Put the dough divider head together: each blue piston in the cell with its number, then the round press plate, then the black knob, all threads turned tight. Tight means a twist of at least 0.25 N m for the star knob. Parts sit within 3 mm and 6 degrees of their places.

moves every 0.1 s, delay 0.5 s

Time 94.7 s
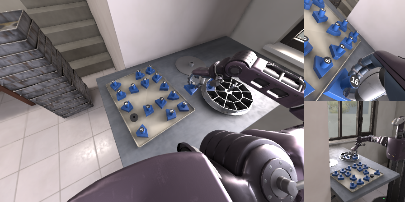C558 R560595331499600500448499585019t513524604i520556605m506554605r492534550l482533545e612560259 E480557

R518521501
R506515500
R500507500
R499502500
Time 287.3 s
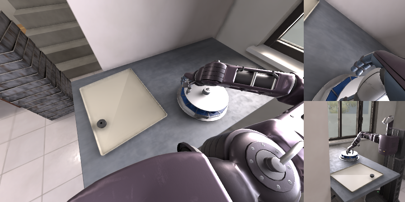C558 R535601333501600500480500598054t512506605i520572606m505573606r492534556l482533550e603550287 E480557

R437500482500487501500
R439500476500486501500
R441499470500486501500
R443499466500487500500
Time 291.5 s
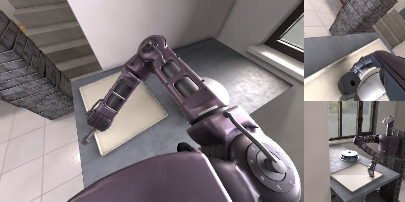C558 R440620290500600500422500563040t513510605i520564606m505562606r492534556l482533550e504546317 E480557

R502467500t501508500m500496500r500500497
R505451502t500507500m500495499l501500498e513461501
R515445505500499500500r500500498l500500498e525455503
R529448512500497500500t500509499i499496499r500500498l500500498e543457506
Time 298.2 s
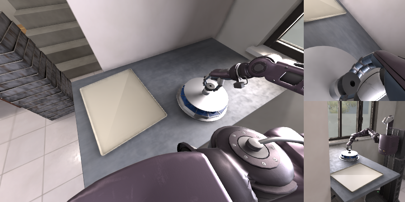C558 R574597330500600500440500580038t513511605i520561606m505561605r491536547l482535543e613540253 E480557

R511500506500473500500t500492500i500509500m500508500r500499501l500500501
R518500512t500495500i500508499m501509500r500500503l501498502
R526500511t500493500i499512499m501515499r500499503l501499504
R530500505t500495500i498508499m500510500l500499503
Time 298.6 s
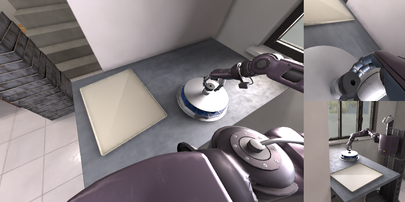C558 R574597329500600500419500559042t513510605i520565606m505564605r491536547l482535543e613543256 E480557

R529500494t500495500i498504500m500506500r501498503
R525499484t500494500i499501500m500504500r501499503l500500501
R516499475i501498502r500499503l501500501
R505499469t500495499i502499501m500505500r500500503l501500503
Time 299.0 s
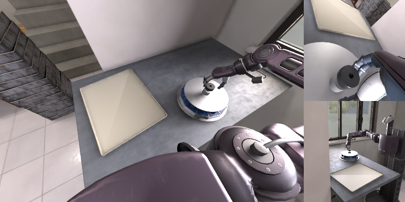C558 R580597332500600500405500531060t513503605i521579605m505573605r491535549l482534544e612545263 E480557

R494500468i505500501m501504500l500500501
R486500473t500495499i506505499m501506500l500500501
R479501482i505504498m502508499l500500501
R474502492i503502500m503511499
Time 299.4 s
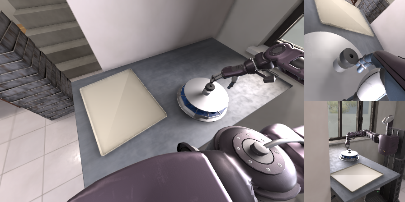C558 R590597330500600501406500533078t513496605i514590603m505582605r492534553l482533547e613544257 E480557

R473502506i501501500m502513498
R476502517m500513498
R485501525m499509498
R495500527m498505499
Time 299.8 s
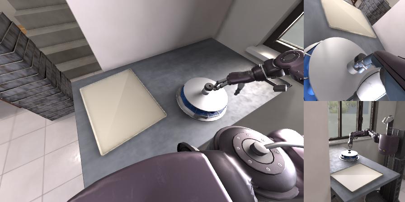C558 R589596320500600501406499533081t513490604i518588604m504581606r492534555l482533549e613542249 E480557

R504500525m498498500
R511500522m499495501
R520500516i497497501m499495501
R527501508i497494502
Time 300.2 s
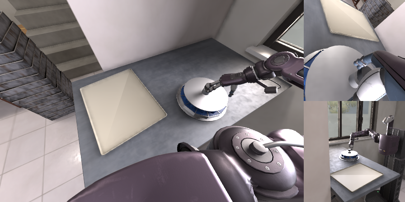C558 R580597323500600500405500532081t513489603i520589604m507595604r492534555l482533550e613543255 E480557

R527501494i498492503m500498500
R523501483i501492503m500499500
R512500475i502497501
R502499473i502502499
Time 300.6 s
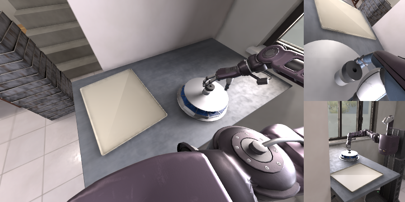C558 R583597331500600500405500531081t513489603i522594602m506592605r492534555l482533550e613545262 E480557

R493499474i501505498
R486500478
R477501484499499500500
R471502493m503505499
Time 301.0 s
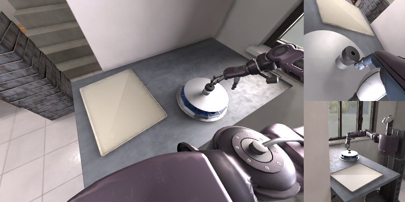C558 R592597327500600500405500532081t513489603i519584606m505590605r492534555l482533550e613543258 E480557

R471502506m502508499
R475501518m500509499
R485501525m498508499
R494500526
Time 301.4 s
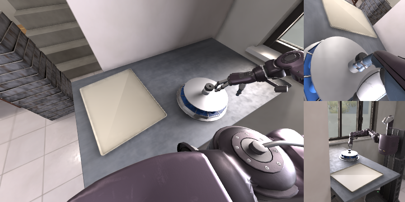C558 R588597319500600501405499532081t513489603i519585606m505583606r492534555l482533550e613541249 E480557

R499500517m497502500
Ri498503499m499498500
Ri498502499m500496500
Ri497501499
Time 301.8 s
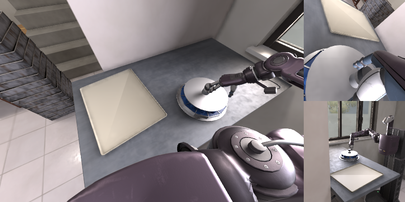C558 R580597322500600500405500531081t513489603i519585606m508591605r492534555l482533550e613542255 E480557

R500500501m500498501
R503500506i497500500
R509501514i497500500
R517501518
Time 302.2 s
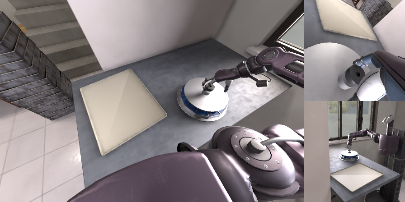C558 R580597327500600500405500531081t513489603i522589604m505592605r492534555l482533550e613543259 E480557

R524500513
R527500501i498493502
R525500488i500492503
R518500479i500493503
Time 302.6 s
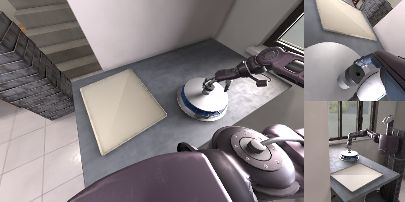C558 R580597329500600500405500531081t513489603i521592603m505590605r492534555l482533550e613544261 E480557

R508500474e503497477
R497500473i503502499e503499476
R490500475i503503499e502497477
R481500480
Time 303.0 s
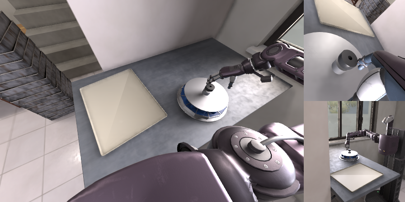C558 R589598332500600500405500532081t513489603i516591603m505590606r492534555l482533550e613544261 E480557

R473501487
R470502499i500501500m503508498
R473502513m501509498
R480501522m500509498
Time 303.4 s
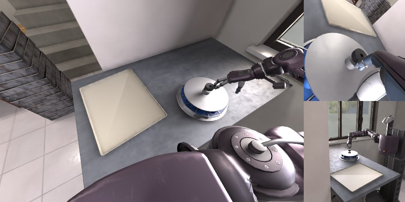C558 R592597322500600501405500532081t513489603i518586605m502587606r492534555l482533550e613542251 E480557

R490500527
R500500527m498504499
R508500525m498498500
R516501519m498496501
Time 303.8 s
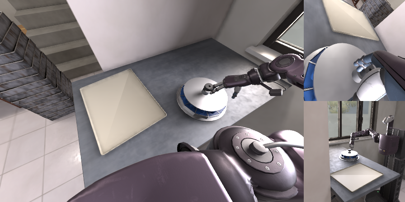C558 R582598320500600500405500532081t513489603i520589604m508587606r492534555l482533550e614542251 E480557

R524501512i498496502m499496501
R527501501i498493503
R526501488i500491503
R518500478i501491503
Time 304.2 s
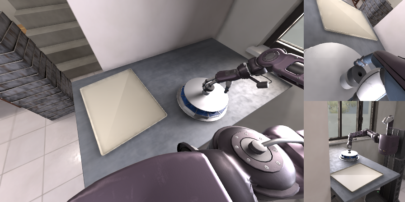C558 R581598330500600500405500531081t513489603i522593603m506593604r492534555l482533550e613544261 E480557

R508500473i502493502
R497499473i502499501
R489500475i501503500
R481501479
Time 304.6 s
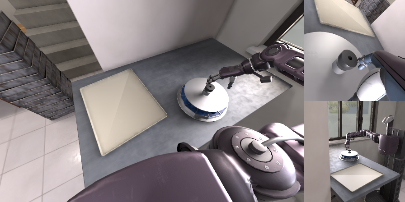C558 R590598331500600500405500532081t513489603i517591603m505590605r492534555l482533550e612544261 E480557

R474502487i501502499m503505499
R471502500m503508499
R472502513m501509499
R478501522i500503499m499509499
